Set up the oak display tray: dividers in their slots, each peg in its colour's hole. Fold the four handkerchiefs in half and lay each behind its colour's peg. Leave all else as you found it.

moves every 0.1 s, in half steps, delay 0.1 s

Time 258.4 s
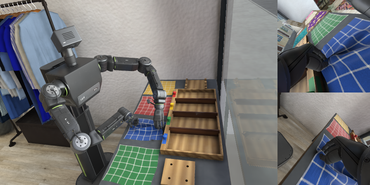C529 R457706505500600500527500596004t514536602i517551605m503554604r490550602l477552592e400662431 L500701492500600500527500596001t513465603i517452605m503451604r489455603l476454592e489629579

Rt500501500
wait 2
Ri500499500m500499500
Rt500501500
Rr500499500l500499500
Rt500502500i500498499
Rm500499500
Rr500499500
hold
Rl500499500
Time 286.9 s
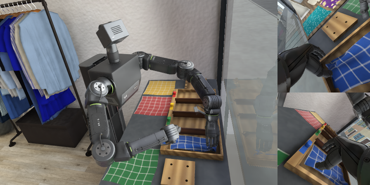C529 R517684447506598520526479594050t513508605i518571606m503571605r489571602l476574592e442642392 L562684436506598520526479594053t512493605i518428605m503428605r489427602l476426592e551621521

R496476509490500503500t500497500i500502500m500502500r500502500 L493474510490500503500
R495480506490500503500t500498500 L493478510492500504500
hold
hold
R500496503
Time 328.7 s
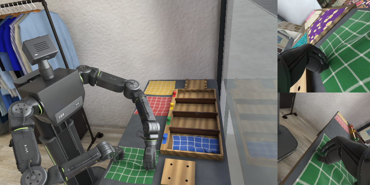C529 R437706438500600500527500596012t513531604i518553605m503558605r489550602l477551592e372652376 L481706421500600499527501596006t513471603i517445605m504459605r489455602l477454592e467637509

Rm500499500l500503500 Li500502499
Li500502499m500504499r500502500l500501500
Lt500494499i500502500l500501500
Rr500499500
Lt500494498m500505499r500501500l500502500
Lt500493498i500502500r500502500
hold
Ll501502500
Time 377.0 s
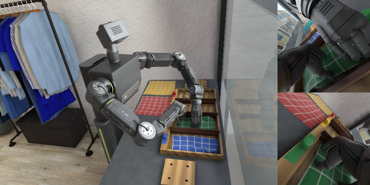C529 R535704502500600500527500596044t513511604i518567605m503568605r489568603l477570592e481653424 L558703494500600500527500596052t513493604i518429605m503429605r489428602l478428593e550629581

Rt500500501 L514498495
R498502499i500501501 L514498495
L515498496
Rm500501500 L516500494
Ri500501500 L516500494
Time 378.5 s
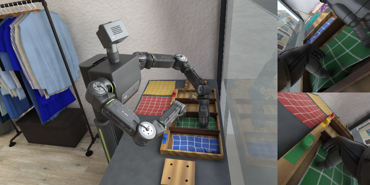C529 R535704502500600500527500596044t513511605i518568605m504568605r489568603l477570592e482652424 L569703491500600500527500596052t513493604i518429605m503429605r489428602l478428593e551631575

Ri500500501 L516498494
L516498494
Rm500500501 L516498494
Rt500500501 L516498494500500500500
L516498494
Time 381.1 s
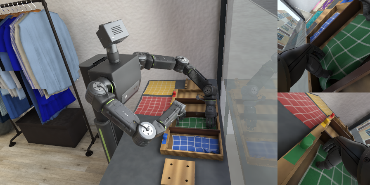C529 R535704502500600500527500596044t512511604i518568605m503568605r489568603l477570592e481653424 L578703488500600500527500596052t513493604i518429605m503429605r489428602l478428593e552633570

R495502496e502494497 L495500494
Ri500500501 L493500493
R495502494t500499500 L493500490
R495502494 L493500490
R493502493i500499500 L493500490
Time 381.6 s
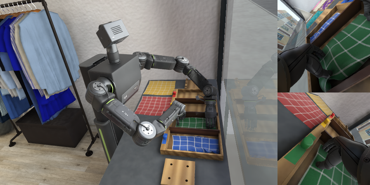C529 R534703501500600500527500596044t512511604i518569605m503568605r489568603l477570592e482652423 L577704487500600500527500596052t513493604i518429605m503429605r489428602l478428593e552633569

R492502494m501500500 L493500490m500499501
R492502494t501499500 L491500489
R492502494 L491500489
R492502494i500499500m500499500 L491500489
R492502494 L491500489
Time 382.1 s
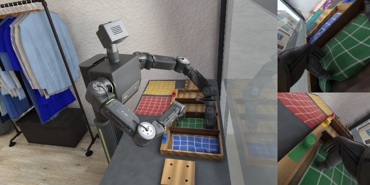C529 R534703501500600500527500596044t513511604i518568605m504568605r489568603l477570592e481652422 L576704485500600500527500596051t513493604i518429605m503430605r489428602l478428593e553634568

R493502493i500498500 L490500490m500498500e504496491
R493502493 L491500491m501497500
R493502493 L491500491
L493500490
R494502495t500499501 L493500490
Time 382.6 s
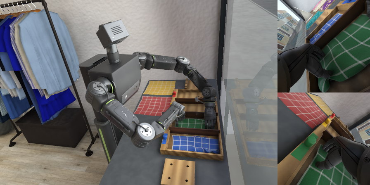C529 R533704500500600500527500596044t513511604i517567605m504567605r489568603l477570592e480652421 L575704483500600500527500596052t513493604i518429605m504428605r489428602l478428593e553633567

R494502495 L494500491
R494502495 L493500493m499498501
R494502495 L495500494
Ri501500500
Rt501499500m500501500
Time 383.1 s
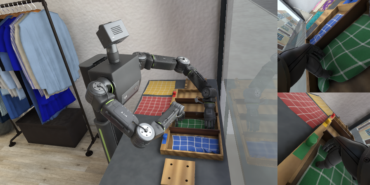C529 R532703499500600500527500596043t512511605i517567605m504567605r489568603l477570592e480652421 L574704482500600500527500596052t513493604i518429605m503428605r489428602l478428593e553633566

Rt501499499
hold
Ri500501500
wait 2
R496496499 L497496500m500499500
R496492499 L497490500
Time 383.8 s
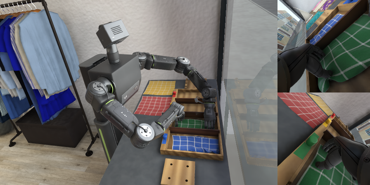C529 R532703499500600500527500596044t513510604i518567605m504568605r489568603l477570592e480652420 L574703482500600500527500596052t513493604i518429605m503428605r489428602l478428593e553633566

R496486499i499500500 L498484499
R498480499t499500500 L498480499
R498478499t499501500 L497478500m500501500
R498476499 L497476500
R497474500 L496474502
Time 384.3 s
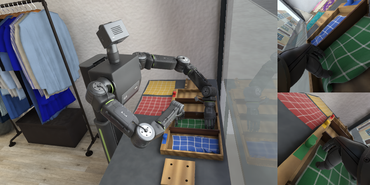C529 R532700499500600500527500596044t512511604i517568605m504568605r489568603l477570592e480651420 L574700482500600500527500596052t513493604i518429605m503428605r489428602l478428593e554631567

R497472500i501500500 L496474502
R497472500 L496472505
R497470500 L498472506
R497470500 L497470508
R497470500 L499470509
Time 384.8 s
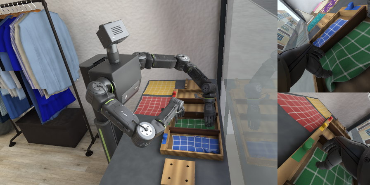C529 R532695499500600500527500596044t512511604i518567605m504568605r489568603l477570592e481648419 L574695483500600500527500596052t513493604i518429605m503428605r489428602l478428593e554629569

R498472499 L497472510
R498472499 L497472510
R497474500 L498472513
R497476500 L498474513
R497478500 L498476513
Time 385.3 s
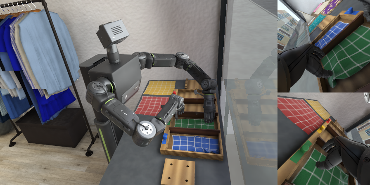C529 R532689499500600500527500596044t512511604i518567605m504568605r489568603l477570592e482646418 L574690485500600500527500596052t513493604i518429605m503428605r489428602l478428593e554627572

R497478500 L498478513
R497480500 L497480510e499484512
R497484500 L496482509
R497488500
hold
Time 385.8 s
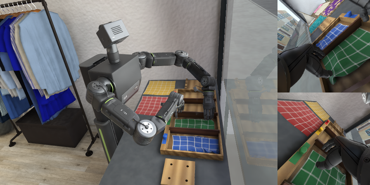C529 R532686499500600500527500596044t512511604i518567605m504568605r489568603l477570592e483645418 L574686487500600500527500596052t513493604i518429605m503428605r489428602l478428593e553624575

hold
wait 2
L499498494503500500500r500499500l499497499
L502498487507500497500t500501500i500499500m500499500
R498500499 L502500480511500495500r500499500
L503502475514500495500t500502500i500498500m500498500r500498500l499496499
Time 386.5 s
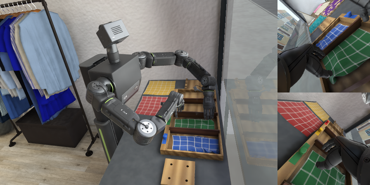C529 R532686499500600500527500596044t512511604i518567605m504568605r489568603l477570592e483644418 L574686487501600502527498596053t513493604i518428605m503428605r489428602l477428593e554624573

L503504472516500494500
L503506472518500496500t500502500i500498500m500498500r500498500
L503506472519500494500m500499500l500498499
L503508472519500494500t500502500i500498500m500498500r500498500l500498499
L503510475520500492500i500499500m500499500
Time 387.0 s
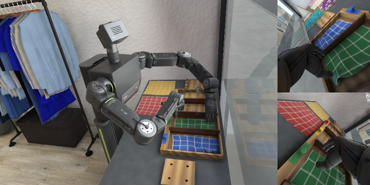C529 R532686499500600500527500596044t512511604i518567605m504568605r489568603l477570592e483645418 L576687482503599514527486595057t513495604i518426605m503426605r489425602l477425592e557623563

L504512478520500492500i500499500m500499500
L502514484519500494500
L502514487516500494500
L500516490512500497500
L499520492510500497500
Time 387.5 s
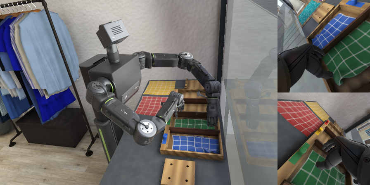C529 R532686499500600500527500596044t512511604i518567605m504568605r489568603l477570592e483645418 L577690478507596526526473593059t513497604i518425605m503425605r489424602l477426592e558622555

L499522494507500497500
L499524494507500497500
L499522494
L498522496504500498500
L498522496504500498500m500497500
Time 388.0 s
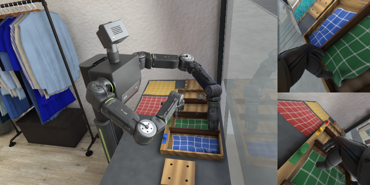C529 R532686499500600500527500596044t512511604i518567605m504568605r489568603l477570592e483644418 L577694478508595531525468591058t513497604i518425605m503428605r489424602l477426592e558624551

L498524496m500495500
L496522495506500499500m500492500
L496520495m500490500
L495520494m500489499
L495520494m500487499
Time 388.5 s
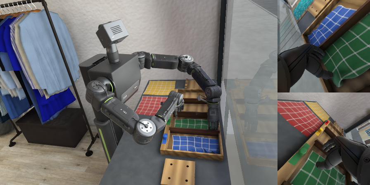C529 R532686500500600500527500596044t512511604i518567605m504568605r489568603l477570592e483645418 L578696478509595530525469592056t513497604i518425605m504431606r489424602l477425592e557625551

L495522494m499486499
L495524494m499485498
L493526493m499484498
L494526491m499483497
L493526490m499483497
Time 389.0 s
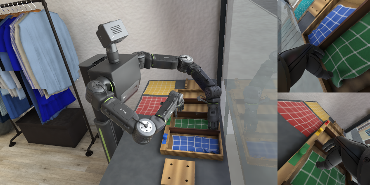C529 R532686500500600500527500596044t512511604i518567605m504568605r489568603l477570592e483645418 L578697479509596528524471592058t513497604i518425605m504429606r489424602l477425592e557626552

L494526488
L491526489m499484497
L489526487m499484496
L487524488m499484496
L484524488
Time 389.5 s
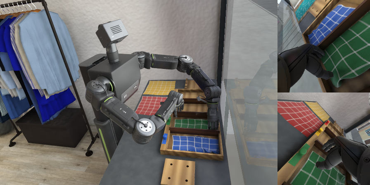C529 R532686500500600500527500596044t512511604i518567605m504568605r489568603l477570592e483645417 L578698479509596526524472593059t513497604i518425605m503426605r489424602l477425592e557627553

L481524489m500484496e500494476
L481524489m501483496
L478522489
L475522490m502484497
L473522490m504484497
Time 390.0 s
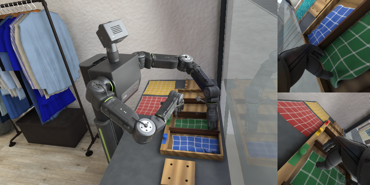C529 R532686500500600500527500596044t512511604i518567605m504568605r489568603l477570592e483645417 L577698479508596526523473594060t513497604i518425605m500425605r489424602l477424591e557625554

L471522489m506484497
L470522491517508500500
L466522493m508485496
L463520493m510486496
L463520493m511487497
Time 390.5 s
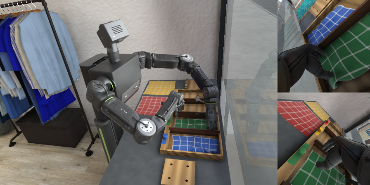C529 R532686500500600500527500596044t512511604i518567605m504568605r489568603l477570592e483645417 L575698480508596526521473594061t513497604i518425605m497422605r488424602l477424591e557625555

L469514492m510490497
L477500498m505496499
L478500504m504497499
L478500504m503498500
L479500502m502500501
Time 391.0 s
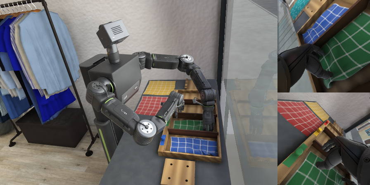C529 R532686499500600500527500596044t512511604i518567605m504568605r489568603l477570592e483644418 L570701480509594532525467591064t513497604i518425605m508417603r489424602l477424591e557625553

L482500502m501501501
L483502503m500502501
L485502504m499502501
L485502504m498503501
L486502505m497503501
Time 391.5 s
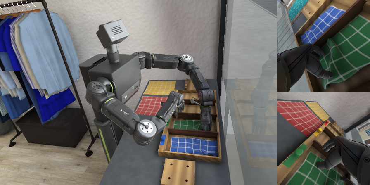C529 R532686499500600500527500596044t512511604i518567605m504568605r489568603l477570592e483644418 L567701480509594532525466591062t513497604i518425605m507420604r489424602l477424591e557625554

L486500505m497503501
L486500505m497502501
L489500505m498502501
L490500503
hold
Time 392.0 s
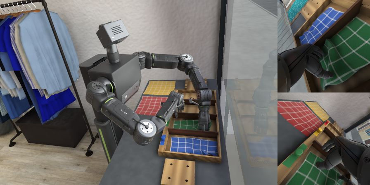C529 R532686499500600500527500596044t512511604i518567605m504568605r489568603l477570592e483644418 L565701481509594533525466591060t513497604i518425605m503424606r489424602l477424591e557625555

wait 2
Lm501499500
L497500500
hold
L499500502r500501500l500499500
L499500504
L500500507t500499500i500501500m501500500
L502500511498500499500
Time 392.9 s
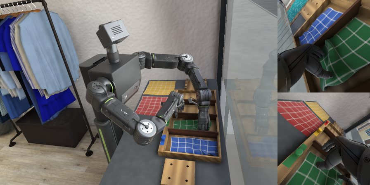C529 R532686499500600500527500596044t512511604i518567605m504568605r489568603l477570592e483644418 L565701482509594533525466591059t513497604i518425605m503425605r489424602l477423591e557625556

L503502512497500500500t500497500m500501500r500504500l500504501
L502502514t500499500i500501500r500501500l500502501
L504502515t500497500i500501500r500504500l500503500
L503502517497500500500t500499500i500502500m500501500r500500499l501500500
L504502518t500497500i500501500r500503500l500502500
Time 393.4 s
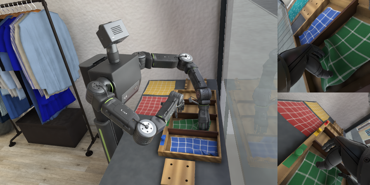C529 R532686499500600500527500596044t512511604i518567605m504568605r489568603l477570592e483644418 L566701484509595531526468591055t513494604i518426605m504426605r489428602l477426592e557625559

L503502517497500500500t500493500i500504500m500502500r500504500l500504500
L506500516t500488500i500506500m500504500
L506500516i500506500r500504500l500503500
L504500515497500500500r500502500l500501500
L502500514t500502500i500499500r500499500l500499500
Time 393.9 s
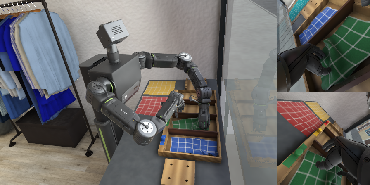C529 R532686499500600500527500596044t512511604i518567605m504568605r489568603l477570592e483645418 L568701488508595529526469592039t513482604i518433605m504430605r489433602l477431592e556625563

L503500512t500508500i500497500m500499500r500497500l500497500
L502500511t500509500i500497500r500496500l500496500
L501500508
Li500499500
L499500502500500500500i500499500
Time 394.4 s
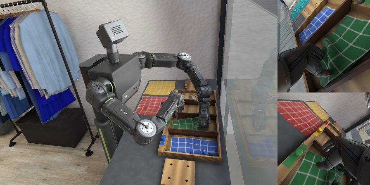C529 R532686499500600500527500596044t512511604i518567605m504568605r489568603l477570592e483644418 L568701490508596528526471592049t513491604i518430605m504429605r489429602l477427592e556625565

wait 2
L500500497500500500500
L501500496
L503500492
L504500491497500500500m499500500
L504500488
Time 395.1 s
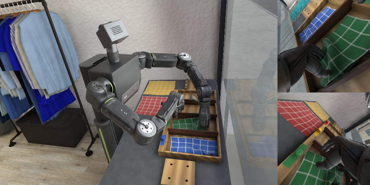C529 R532686499500600500527500596044t512511604i518567605m504568605r489568603l477570592e483644418 L569701489508596528526471592050t513492604i518430605m504429605r489429602l477427592e556626564

L505500486
L506500485
L506500485
L506500485497500500500i500499500m501500500
L506500485
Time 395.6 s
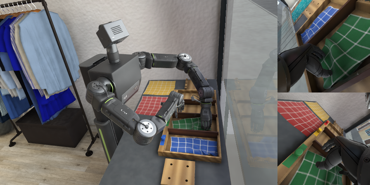C529 R532686499500600500527500596044t512511604i518567605m504568605r489568603l477570592e483644418 L570702486507596527526472593049t513492604i518430605m503429605r489429602l477427592e556627562

L507500483
L506500482i500498500m500500501
L507500483498500499500
L506500485497500500500
L506500485i499498500m500498500
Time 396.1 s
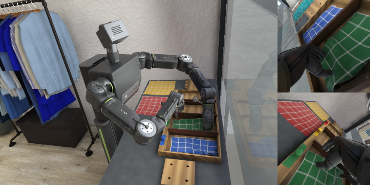C529 R532686499500600500527500596044t512511604i518567605m504568605r489568603l477570592e483644418 L572702483507597525526474593049t513492604i518429605m504431606r489429602l477427592e556627559

L506500485e502498480
L505500486498500499500
L505500486498500499500
L503500490
L503498492i500499500
